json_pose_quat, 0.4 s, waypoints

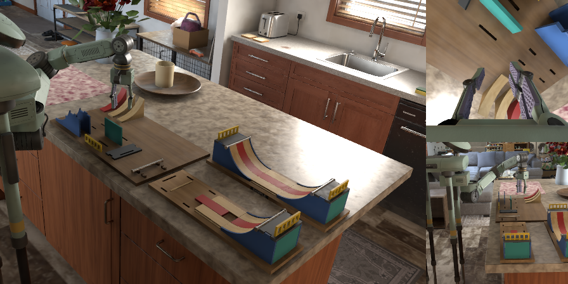R 626 -3 128, 0 -1 -100, -63 78 0, 50. Base. Camera -341 -1360 837, 67 58 -46, 69 -71 10
{"arm": {"position": [0.626, -0.003, 0.128], "rotation": [0.002, 0.331, -0.943, 0.003], "gripper": 0.050}, "base": [0.000, 0.000, 0.000]}

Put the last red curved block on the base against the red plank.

{"arm": {"position": [0.696, 0.130, 0.129], "rotation": [0.000, 0.104, -0.995, -0.001]}}
